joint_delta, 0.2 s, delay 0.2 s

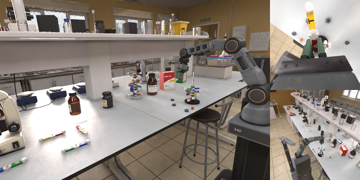R joints 90 24 80 11 69 -55, 90 -520 1129, 17 -14 -98, -62 -78 0, 17. Torso joints 521. Base. Camera 1141 218 1369, -60 -76 -26, -78 63 -5

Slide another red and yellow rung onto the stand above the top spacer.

R627476438563672110483 B500500500
